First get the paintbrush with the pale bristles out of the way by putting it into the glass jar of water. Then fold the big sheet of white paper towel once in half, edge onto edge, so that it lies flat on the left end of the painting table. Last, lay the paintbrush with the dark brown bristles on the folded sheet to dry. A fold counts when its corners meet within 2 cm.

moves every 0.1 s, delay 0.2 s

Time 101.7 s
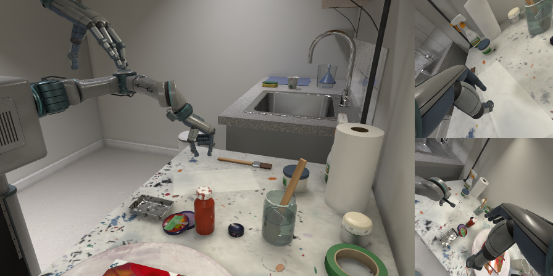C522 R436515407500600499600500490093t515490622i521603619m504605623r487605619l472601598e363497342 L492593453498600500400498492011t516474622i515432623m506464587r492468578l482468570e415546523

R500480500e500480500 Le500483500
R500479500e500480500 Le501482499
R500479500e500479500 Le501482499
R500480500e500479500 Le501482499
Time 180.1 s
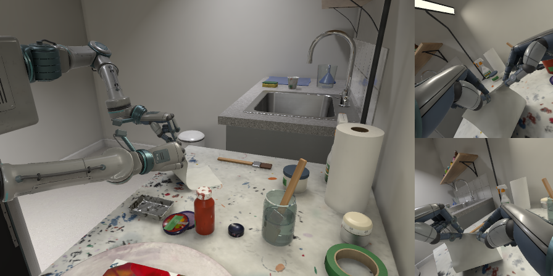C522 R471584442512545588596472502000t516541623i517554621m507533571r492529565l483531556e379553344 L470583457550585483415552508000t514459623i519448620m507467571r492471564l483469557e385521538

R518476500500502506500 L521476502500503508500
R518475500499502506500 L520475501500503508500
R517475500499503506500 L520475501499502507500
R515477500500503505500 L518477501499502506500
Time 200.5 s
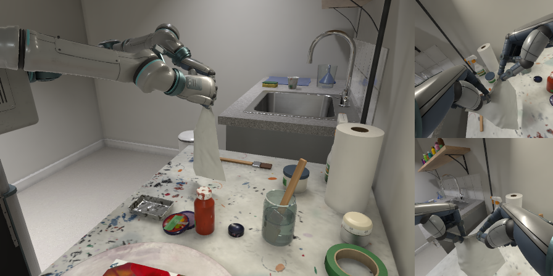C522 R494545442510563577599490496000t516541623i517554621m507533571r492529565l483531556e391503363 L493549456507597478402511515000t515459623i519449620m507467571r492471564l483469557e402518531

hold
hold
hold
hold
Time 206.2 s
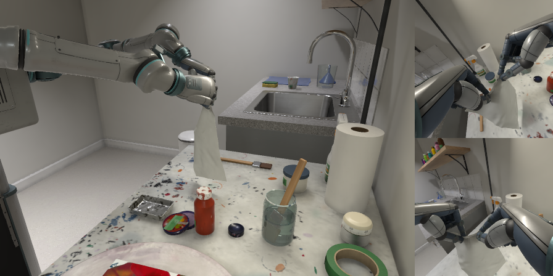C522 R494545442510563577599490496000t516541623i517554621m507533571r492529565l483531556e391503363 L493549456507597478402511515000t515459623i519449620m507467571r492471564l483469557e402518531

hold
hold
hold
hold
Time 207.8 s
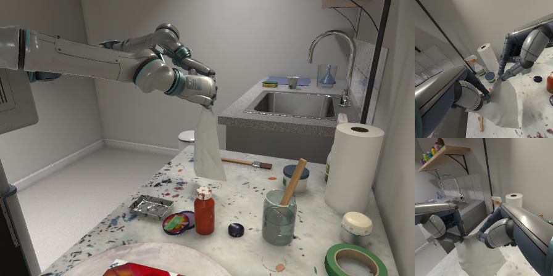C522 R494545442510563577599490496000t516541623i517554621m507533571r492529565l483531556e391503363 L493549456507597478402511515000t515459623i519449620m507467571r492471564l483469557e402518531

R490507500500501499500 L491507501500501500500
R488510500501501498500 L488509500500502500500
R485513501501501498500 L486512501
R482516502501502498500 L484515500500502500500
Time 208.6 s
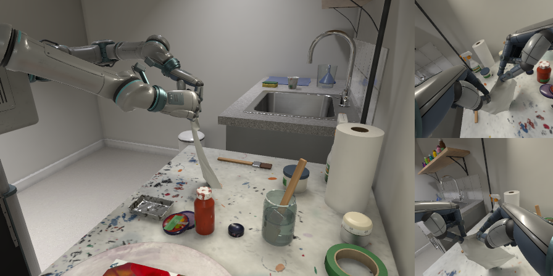C522 R482555443517561578598484491000t516541623i517554621m507533571r492529565l483531556e388496359 L483558457506597478402510519000t514459623i519449620m507467571r492471564l483469557e395518535

R476526502502503497500 L478524501499503500500
R476526502502503497500e501499506 L478524500500503500500e483495503
R477526502501502497500 L479524500500503501500e485494504
R479524501501502497500 L480523501
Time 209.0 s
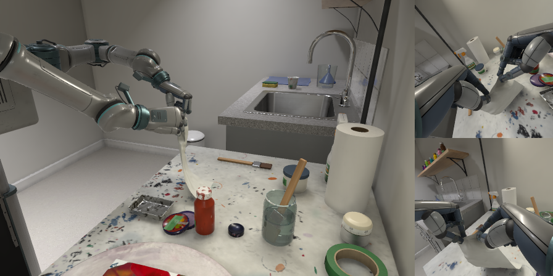C522 R472566443523558578597480487000t516541623i517554621m507533571r492529565l483531556e388495359 L473568457506597477403511523000t514459623i519449620m507467571r492471564l483469557e386517537

R479524501501502498500 L481522501500502500500
R482522501501502498500e504513499 L483519500500502500500
R484519501501502498500e505519494 L485517500500502500500
R487516500500502498500e504516495 L488515501
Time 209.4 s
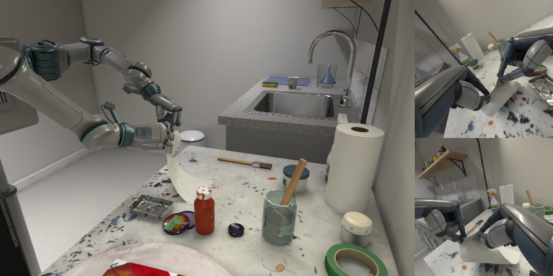C522 R463576443528556578596476483000t516541623i517554621m507533571r492529565l483531556e389497362 L464578457504597477404511526000t514459623i519449620m507467571r492471564l483469557e381515538

R490513500500501498500e503510500 L490512500500501501500
R493510501500501499500e502506502 L493508500500501501500
R496505501 L497505501500501500500
hold
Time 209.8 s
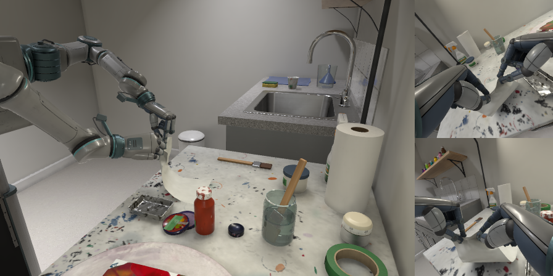C522 R458583443531554578594473481000t516541623i517554621m507533571r492529565l483531556e390503360 L459584458504597477405510528000t514459623i519449620m507467571r492471564l483469557e378515539

R499501500 L500500500
hold
R500500500
L500500500
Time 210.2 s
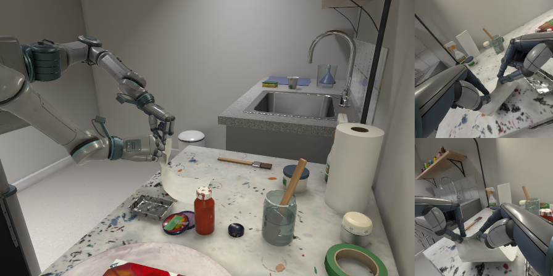C522 R457583443532554578594473480000t516541623i517554621m507533571r492529565l483531556e391504360 L459585458503597477405510529000t514459623i519449620m507467571r492471564l483469557e377515539

hold
hold
hold
hold
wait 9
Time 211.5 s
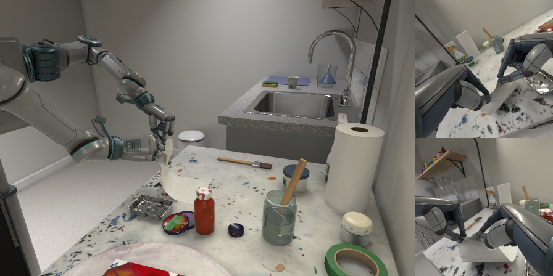C522 R457583443532554578594473480000t516541623i517554621m507533571r492529565l483531556e391504360 L459584458504597477405510529000t514459623i519449620m507467571r492471564l483469557e377515539

hold
hold
hold
hold
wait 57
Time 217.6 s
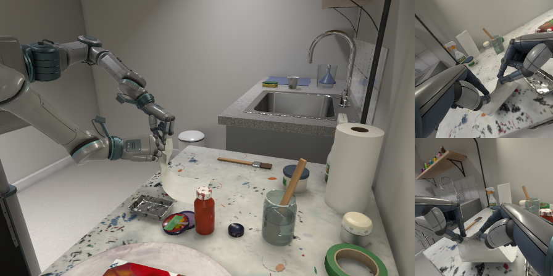C522 R457583443532554578594473480000t516541623i517554621m507533571r492529565l483531556e391504360 L459584458504597477405510529000t514459623i519449620m507467571r492471564l483469557e377515539

hold
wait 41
R500498500499500500500
R501496500497499500500 L500500500500499500500
R502494500495498500500 L500499500500498500500
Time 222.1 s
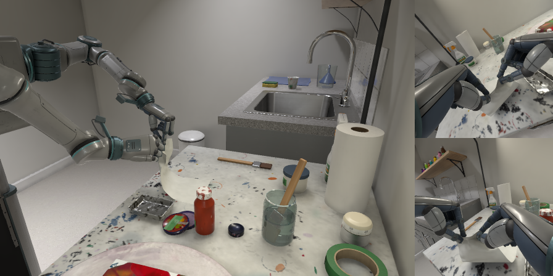C522 R457583443532554578594473480000t516541623i517554621m507533571r492529565l483531556e391504360 L459584458504597477405510529000t514459623i519449620m507467571r492471564l483469557e377515539

R502491500493498501500e496487500 L500498499500498500500
R502489501491498501500e495486499 L501498499500498500500
R503488502489497501500e495483504 L501498500500497500500
R503489503490497501500e495481509 L501498500500497500500
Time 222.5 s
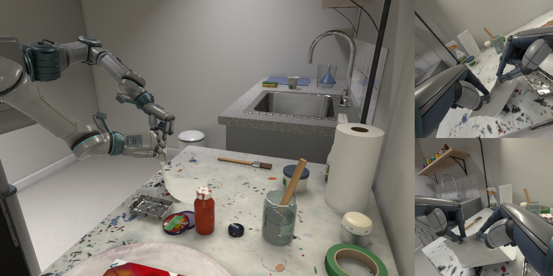C522 R458581443529561573595472485000t516541623i517554621m507533571r492529565l483531556e389498361 L459584458504597477404510526000t514459623i519449620m507467571r492471564l483469557e377516539

R502490503491498501500e495483509 L500499500500498500500
R502492503494498500500e496489505 L500499500
R501495502496499500500e498495502 L500499500500499500500
hold
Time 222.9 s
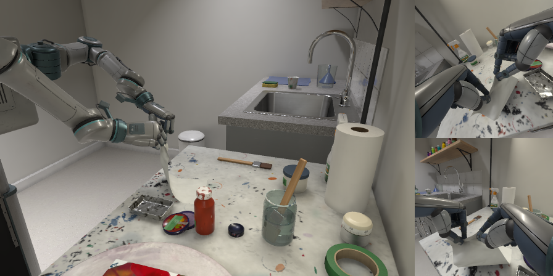C522 R459577444526571565596472492000t516541623i517554621m507533571r492529565l483531556e387492364 L459583457505597477403510523000t514459623i519449620m507467571r492471564l483469557e378516539

hold
hold
hold
hold
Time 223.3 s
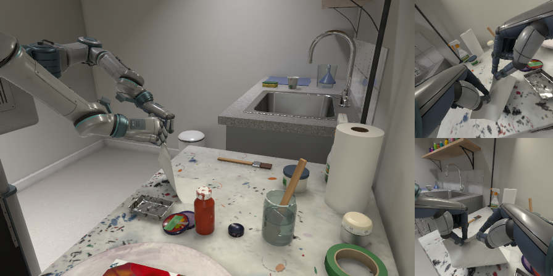C522 R459576444526573563596472494000t516541623i517554621m507533571r492529565l483531556e387491364 L459583457505597477403510522000t514459623i519449620m507467571r492471564l483469557e378516539

hold
hold
hold
hold
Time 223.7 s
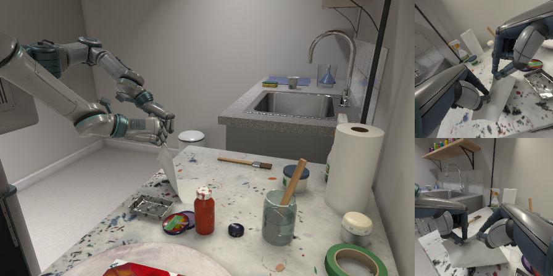C522 R459576444526573563596472494000t516541623i517554621m507533571r492529565l483531556e387491364 L459583457505597477403510522000t514459623i519449620m507467571r492471564l483469557e378516539

hold
hold
hold
hold
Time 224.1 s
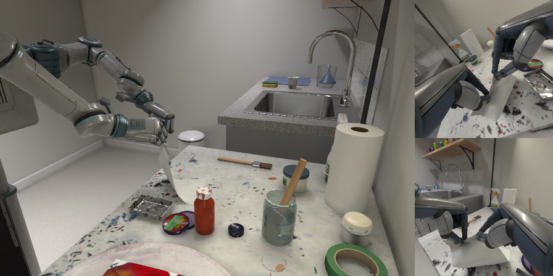C522 R459576444526573563596472494000t516541623i517554621m507533571r492529565l483531556e387491364 L459583457505597477403510522000t514459623i519449620m507467571r492471564l483469557e378516539

hold
hold
hold
hold
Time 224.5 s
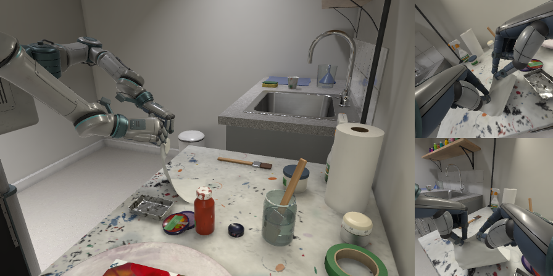C522 R459576444526573563596472494000t516541623i517554621m507533571r492529565l483531556e387491364 L459583457505597477403510522000t514459623i519449620m507467571r492471564l483469557e378516539

hold
hold
hold
hold
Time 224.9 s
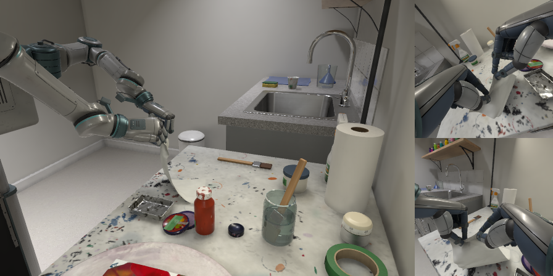C522 R459576444526573563596472494000t516541623i517554621m507533571r492529565l483531556e387491364 L459583457505597477403510522000t514459623i519449620m507467571r492471564l483469557e378516539

hold
hold
hold
hold
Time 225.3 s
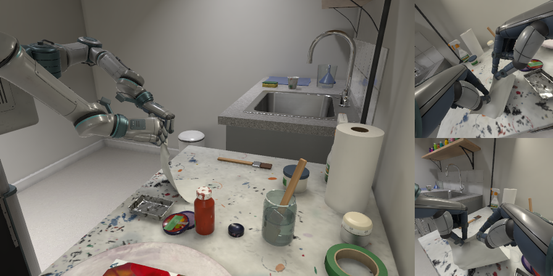C522 R459576444526573563596472494000t516541623i517554621m507533571r492529565l483531556e387491364 L459583457505597477403510522000t514459623i519449620m507467571r492471564l483469557e378516539

hold
hold
hold
hold
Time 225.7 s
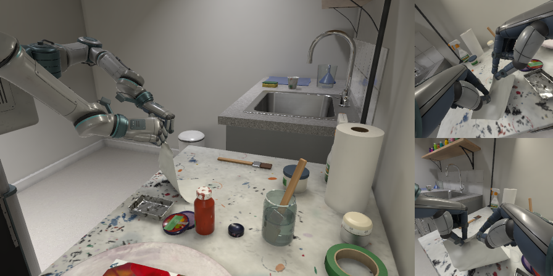C522 R459576444526573563596472494000t516541623i517554621m507533571r492529565l483531556e387491364 L459583457505597477403510522000t514459623i519449620m507467571r492471564l483469557e378516539

hold
hold
hold
hold
